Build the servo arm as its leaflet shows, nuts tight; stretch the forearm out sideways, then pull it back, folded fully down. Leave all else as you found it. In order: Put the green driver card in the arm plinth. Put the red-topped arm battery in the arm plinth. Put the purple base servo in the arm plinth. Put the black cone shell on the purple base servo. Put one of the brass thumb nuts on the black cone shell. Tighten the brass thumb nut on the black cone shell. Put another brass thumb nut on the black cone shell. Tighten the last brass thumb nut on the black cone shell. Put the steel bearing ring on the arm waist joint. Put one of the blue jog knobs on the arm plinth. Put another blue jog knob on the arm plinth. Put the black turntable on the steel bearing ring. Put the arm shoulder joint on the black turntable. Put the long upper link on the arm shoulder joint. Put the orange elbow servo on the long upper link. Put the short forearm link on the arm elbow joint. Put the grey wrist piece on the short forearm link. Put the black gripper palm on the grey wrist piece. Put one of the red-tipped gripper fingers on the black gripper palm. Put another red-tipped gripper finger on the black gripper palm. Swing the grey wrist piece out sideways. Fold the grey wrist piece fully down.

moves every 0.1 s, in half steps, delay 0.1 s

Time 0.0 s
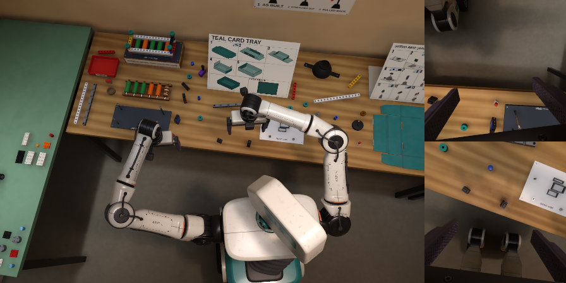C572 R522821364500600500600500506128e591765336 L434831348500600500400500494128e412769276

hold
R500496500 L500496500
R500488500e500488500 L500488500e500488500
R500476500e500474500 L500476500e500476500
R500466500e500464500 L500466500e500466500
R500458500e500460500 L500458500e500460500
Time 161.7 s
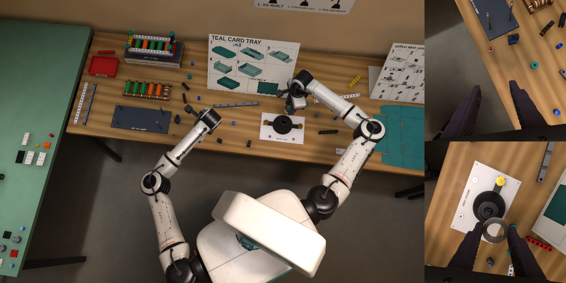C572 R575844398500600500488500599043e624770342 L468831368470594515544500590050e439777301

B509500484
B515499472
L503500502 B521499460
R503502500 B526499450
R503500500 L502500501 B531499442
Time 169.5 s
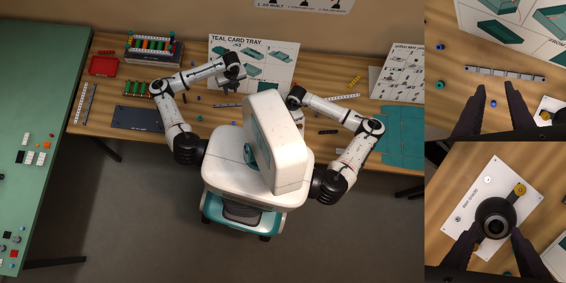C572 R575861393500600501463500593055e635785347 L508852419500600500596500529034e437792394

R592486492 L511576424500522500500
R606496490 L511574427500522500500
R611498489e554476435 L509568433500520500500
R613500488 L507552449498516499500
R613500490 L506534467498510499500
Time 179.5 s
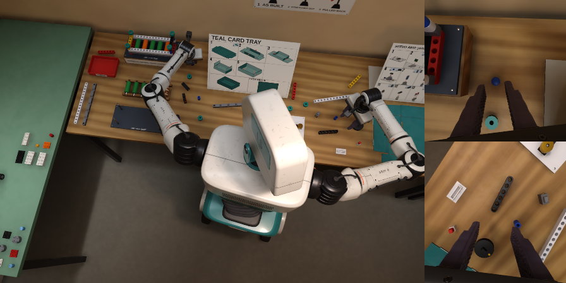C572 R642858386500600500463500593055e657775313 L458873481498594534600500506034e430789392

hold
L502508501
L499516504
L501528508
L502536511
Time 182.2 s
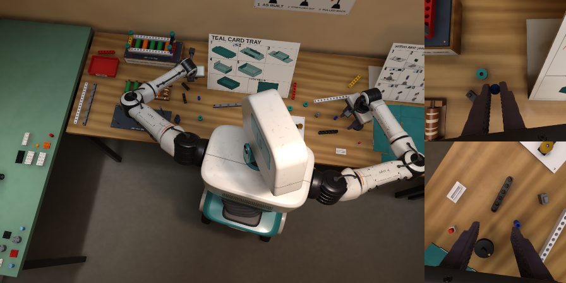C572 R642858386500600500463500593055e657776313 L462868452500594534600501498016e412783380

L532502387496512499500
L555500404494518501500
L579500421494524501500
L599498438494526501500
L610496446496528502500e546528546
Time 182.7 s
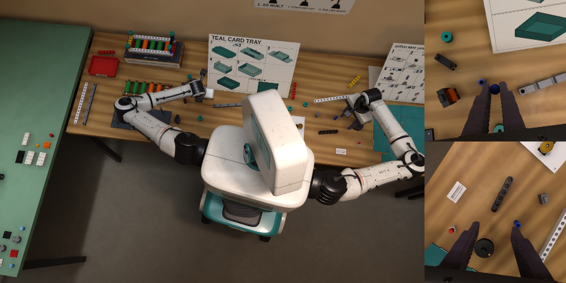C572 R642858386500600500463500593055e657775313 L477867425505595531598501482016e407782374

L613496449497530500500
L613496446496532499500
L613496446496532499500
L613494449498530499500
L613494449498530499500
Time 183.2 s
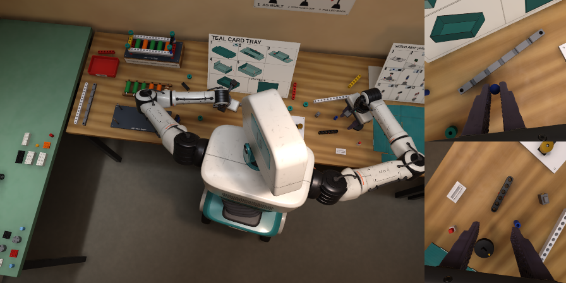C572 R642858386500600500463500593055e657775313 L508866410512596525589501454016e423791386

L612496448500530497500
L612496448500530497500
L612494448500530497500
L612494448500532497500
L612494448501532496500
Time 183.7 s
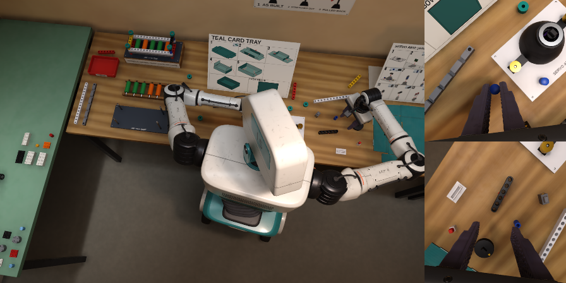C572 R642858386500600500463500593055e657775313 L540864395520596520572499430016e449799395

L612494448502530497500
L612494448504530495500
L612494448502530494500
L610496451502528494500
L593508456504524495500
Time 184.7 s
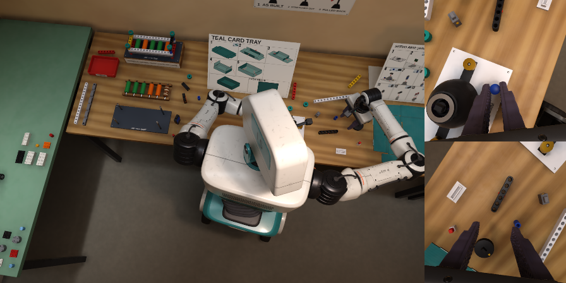C572 R642858386500600500463500593055e657775313 L585875373533594512536500407016e492805389

L499518502
hold
hold
L497502500
L497504500
L500510500
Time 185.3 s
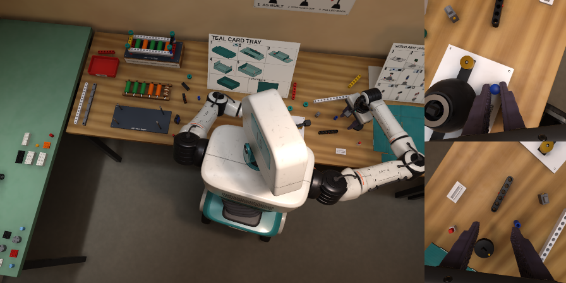C572 R642858386500600500463500593055e657775313 L585877374533594512536500407016e491806389

L500514500
L500512500502500501500
L498514499
L497516500
L494514501
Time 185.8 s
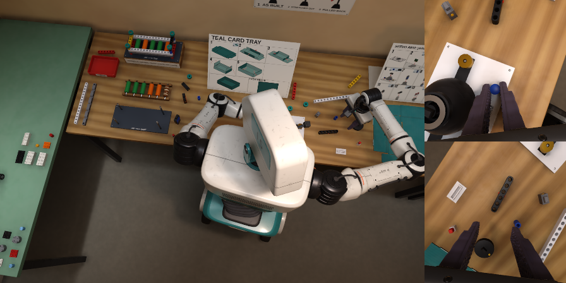C572 R642859386500600500463500593055e657775313 L585880374532594513536501407016e492807388

L492518501
L490524503
hold
L489524502
hold
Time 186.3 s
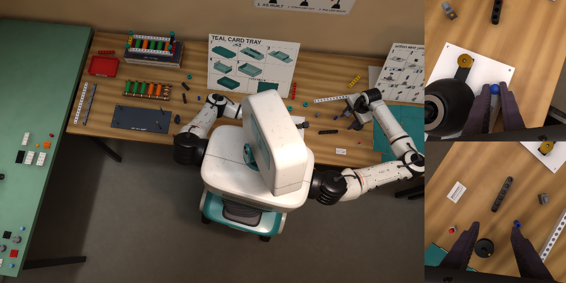C572 R642858386500600501463500593055e657775313 L585881374535593513536500407016e491808388

hold
L494512501499498504500
L497502500500498503512
L497500500502500501500
hold
hold
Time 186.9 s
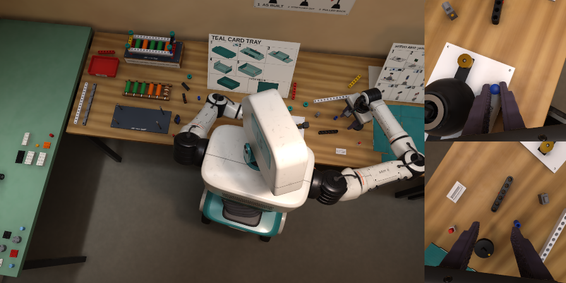C572 R642858386500600500463500593055e657776313 L585881374534593514536501407020e491808388

hold
L502498501
R503502500500500500515 L503496500
R513510502500504500500 L501484498
R526520504500508500500 L500470500e496494505
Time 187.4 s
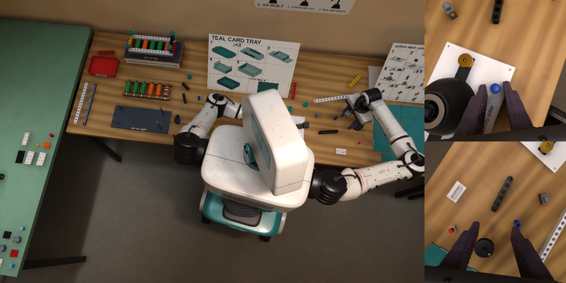C572 R642859386500600500463500593055e657775313 L584880374534593514536501407028e491808388

R546534511500512500500 L493450503499498502500
R567544516500516500500 L483436503496496502500
R575550515500518500500 L456442510495492504500
R573550515500516500500 L427456516493486507500
R555538513501512498500 L402470520489480509500
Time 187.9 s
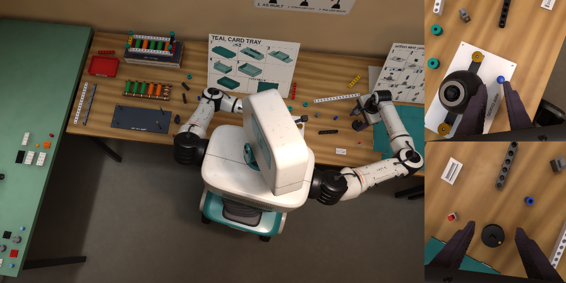C572 R660871389499600499478500598070e654781318 L575865376531594513542499409028e484802394

R536522509501510498500 L385480523487476511500
R519510504 L379484524486474512500
L379486524488474513500
L378486525489474515500e404486500
R500500500501500498500 L376484524489474515500
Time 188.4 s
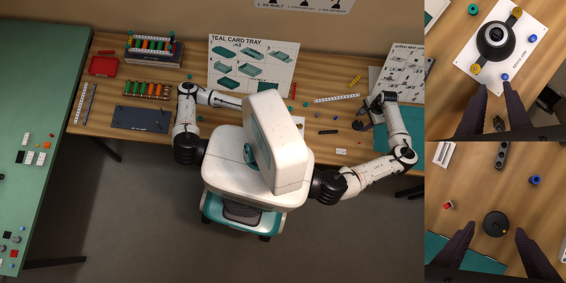C572 R665874390499600500482500598070e653782321 L546860382520598509561495421028e463799397

L378486523489474515500
L379486524489474515500
L378484525491474513500
L379484524492474514500
L396496518493478513500
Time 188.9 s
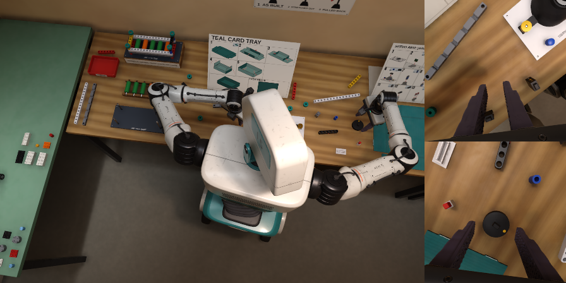C572 R665874390500600500482500598070e653782320 L512855389507600503579497439028e435792394

L419508516495484511500
L450516511497490508500
L476518505499494504500
L492512501
hold
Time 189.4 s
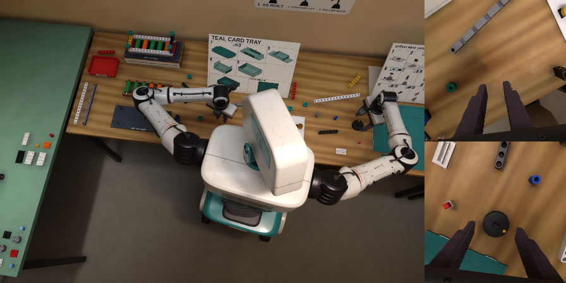C572 R665874390500600500482500598070e653782320 L497858393500600501586500448028e422787387

L500502500
hold
R500502500
R500512500
R499524502500498500500
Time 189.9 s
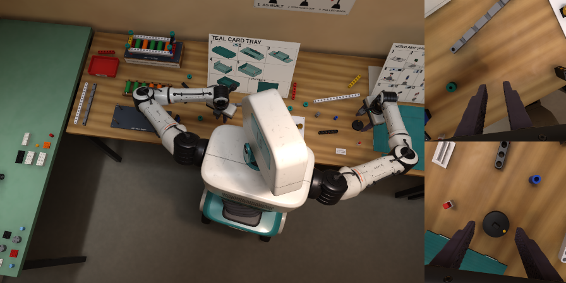C572 R665876390500600500482500598070e653783320 L497858393500600501586501448028e422787387

R499534502
R499540502500498500500
R502534501
R502518501500498500471
R500508500
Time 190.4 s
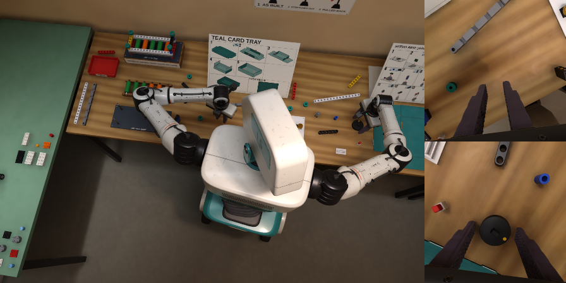C572 R665884391500600500480500598070e651787323 L497858393500600501586501448028e422787387

hold
hold
hold
hold
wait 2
R500484500
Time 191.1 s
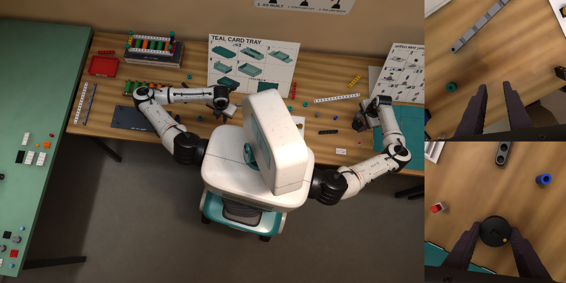C572 R665884391500600500480500598053e651787323 L497858393500600501586501448028e422787387

R497466500500496500500
R483448500500482500500
R463434500500464500500e518462481
R437432502500438500500
R418438500497416500500
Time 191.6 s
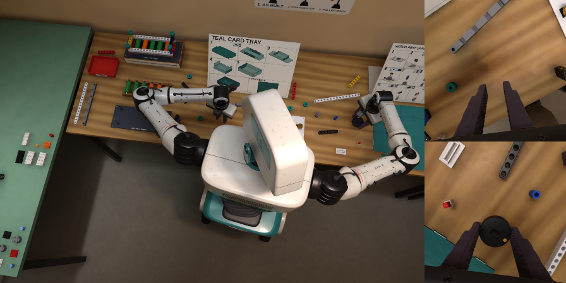C572 R657870391501600501453499588053e655779319 L497858393500600501585501448028e422788387

R408442500497406500500
R404442500499402502500
R404442500499400502500
R404444500499402502500
R403452501497402500500
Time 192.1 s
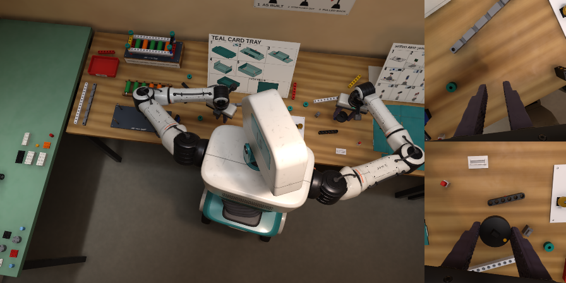C572 R634855391501600501403501523053e655775320 L497858393500600501586501448028e422788387

R403464501497400500500e486488537
R403488501499400502500e481492543
R403510501499402502500
R404526503500402500500
R406532501500402500500
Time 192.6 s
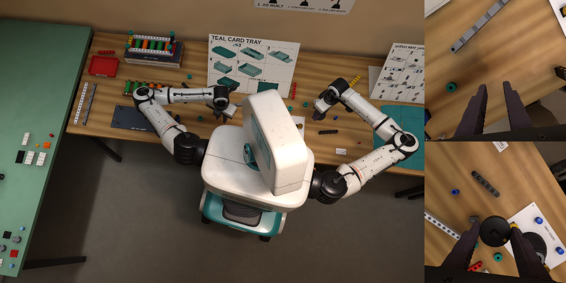C572 R607851392501600500425501433053e651773330 L497858393500600501585501448028e422788387

R404536500500400500500
R406536501500402500500
R407534502499406502500
R416530501499412502500
R437522502500434500500
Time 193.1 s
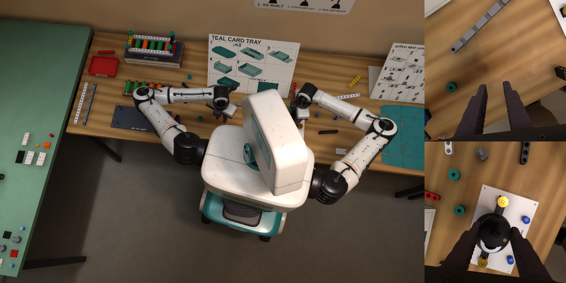C572 R580860393501600500510500400053e639778345 L497858393500600501586501448028e422788387

R460514501500458500500
R480506500502480501500
hold
hold
hold
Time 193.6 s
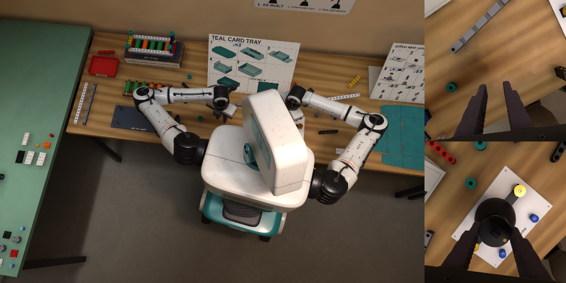C572 R573863393500600501537501407053e633780351 L497858393500600501585501448028e422788387

R502502501
R502504501
R500508500
R500512500
R500514500
R500514500e495500504
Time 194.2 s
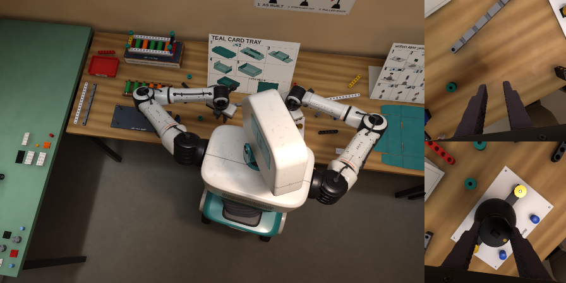C572 R573865393500600501537500407053e633782350 L497858393500600501586501448028e422788387

R503514500
R504512498500500500500
R505516496
R506522495
hold
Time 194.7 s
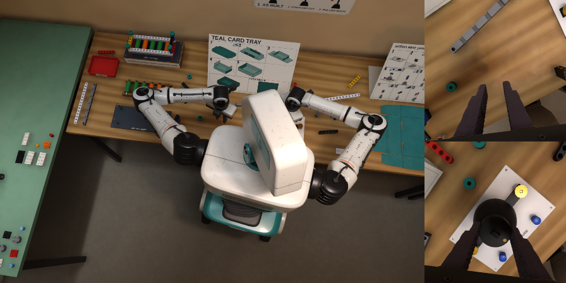C572 R573867393500600501537501407053e633781350 L497858392500600501586501448028e422787387

hold
R504510498
R501500498500500500511
R500498500
hold
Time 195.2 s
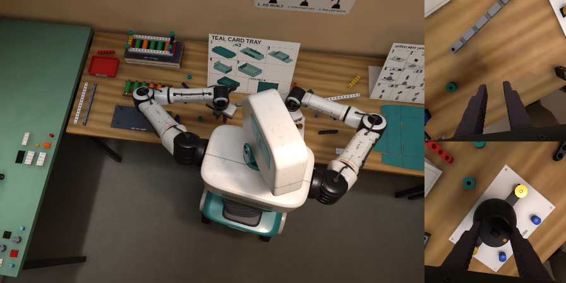C572 R573867393500600500537500407053e633781351 L497858393500600501585501448028e422788387

hold
hold
hold
R500498500 L497500500500498500523
R500486500 L483502503500486500500
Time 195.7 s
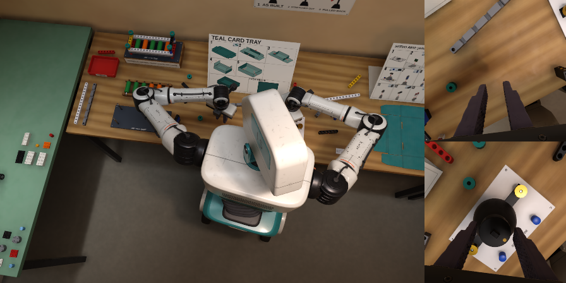C572 R573866393500600501537501407064e633781351 L497858393500600501585501448028e422787387

R503472500 L465504504500468500500
R516462499 L434508509500444500500
R536458499 L407512512500422500500
R564470494 L393512512500408500500
R590486491 L390512512500404500500
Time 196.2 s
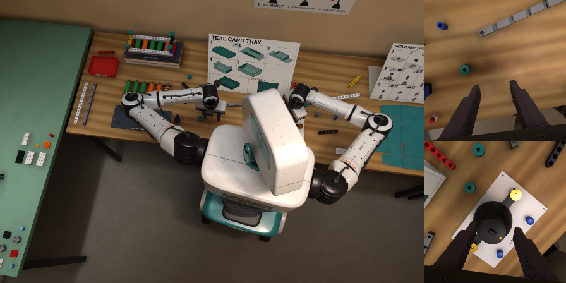C572 R577859392500600501537501407064e636777348 L483860395499600500599501488051e410783378

R606498490 L389514514500404500500
R610502491 L388514515502404501500
R611504489498500499500 L391512515502406501500
R611504489 L399510513500414500500
R611504489 L424508509500436500500
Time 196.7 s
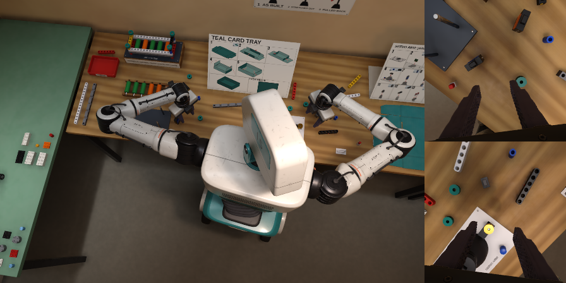C572 R605857389500600501537501407064e650774331 L452863399499600500569500572051e396768358

R613504490 L452506505502460501500
R609504490498500499500 L478502504502480501500
R597504491e513486468
R574502494e508492479
R548500495e505496486
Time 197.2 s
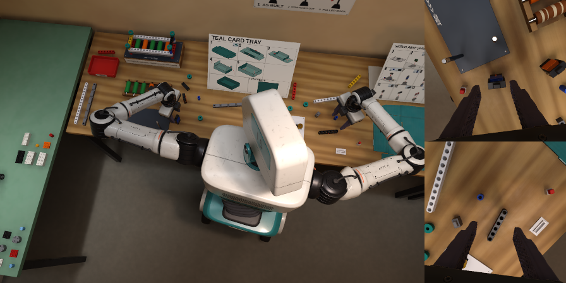C572 R635858386500600500537500407064e656771317 L440864401500600501539499592051e393762353

R524500498
hold
hold
hold
hold
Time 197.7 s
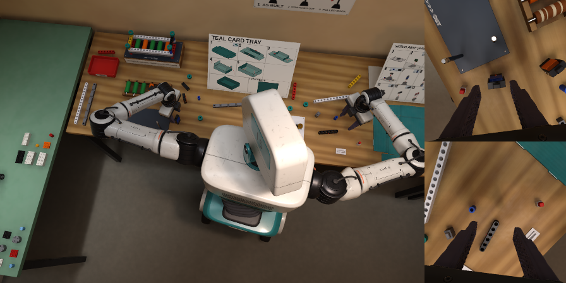C572 R642858386500600500537500407064e657770315 L440864401499600501540499592051e393762353

L500508500
L500518500
L503530500498500499500
L504538501
L503538502498502499500
